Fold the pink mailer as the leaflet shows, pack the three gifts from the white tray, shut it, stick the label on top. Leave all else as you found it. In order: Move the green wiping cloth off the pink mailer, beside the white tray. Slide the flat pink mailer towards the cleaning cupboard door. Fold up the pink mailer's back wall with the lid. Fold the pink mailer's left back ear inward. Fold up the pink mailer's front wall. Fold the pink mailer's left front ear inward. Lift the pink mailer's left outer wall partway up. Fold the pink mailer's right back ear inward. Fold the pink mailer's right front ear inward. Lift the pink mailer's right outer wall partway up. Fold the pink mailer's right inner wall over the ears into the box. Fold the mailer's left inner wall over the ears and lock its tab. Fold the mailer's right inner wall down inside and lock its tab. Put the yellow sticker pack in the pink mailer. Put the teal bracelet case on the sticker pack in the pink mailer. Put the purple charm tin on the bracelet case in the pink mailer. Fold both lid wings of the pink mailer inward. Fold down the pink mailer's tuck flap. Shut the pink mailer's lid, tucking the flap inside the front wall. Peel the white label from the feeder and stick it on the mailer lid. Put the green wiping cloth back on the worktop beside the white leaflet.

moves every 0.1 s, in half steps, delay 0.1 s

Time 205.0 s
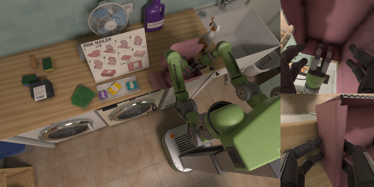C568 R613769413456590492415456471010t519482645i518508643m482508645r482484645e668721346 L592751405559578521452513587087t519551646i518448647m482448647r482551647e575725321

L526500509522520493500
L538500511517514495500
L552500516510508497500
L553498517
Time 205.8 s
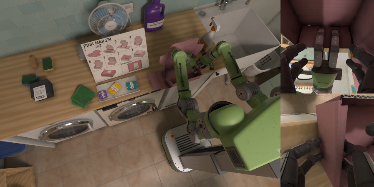C568 R613769413456590492415456471010t519482645i518508643m482508645r482484645e668721346 L609751412567571523467500594087t519551646i518448647m482448647r482551647e579728324

L531498509
L520498505
hold
hold
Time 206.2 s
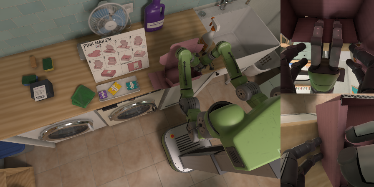C568 R613769413456590492415456471010t519482645i518508643m482508645r482484645e668721346 L615751414567571523467500594087t519551646i518448647m482448647r482551647e581727325

hold
hold
L499506497
L497512497
L497514497
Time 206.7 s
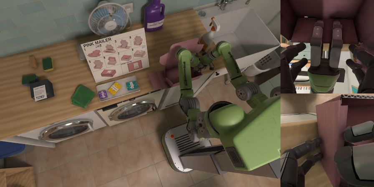C568 R613769413456590492415456471010t519482645i518508643m482508645r482484645e668721346 L615751414567571523467500594088t519551646i518448647m482448647r482551647e581728325

L495518496
L496524494
L494528494
L494534494i500501501
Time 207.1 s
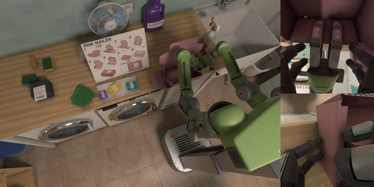C568 R613769413456590492415456471010t519482645i518508643m482508645r482484645e668721346 L615752414568570523466501594088t518552646i518447646m482448647r482551647e581728325

L494538494
Lt500501501
L494538492i500502502
Li500503502
